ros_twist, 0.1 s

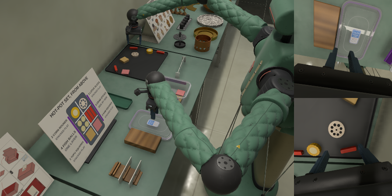R 938 -409 904, 0 0 -100, 99 13 0, 80. L 603 332 962, 0 -1 -100, -14 -99 1, 31. Base. Camera 408 1195 1863, 19 -72 -67, -97 -26 0

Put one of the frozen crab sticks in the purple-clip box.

right_twist: {linear: {x: 0.042, y: -0.073, z: -0.069}, angular: {x: 0.03, y: -0.02, z: 0.07}}
right_gripper: {position: 0.080}
left_twist: {linear: {x: 0.000, y: 0.000, z: 0.000}, angular: {x: 0.00, y: 0.00, z: 0.00}}
left_gripper: {position: 0.031}
cmd_vel: {linear: {x: 0.000, y: 0.000}, angular: {z: 0.00}}
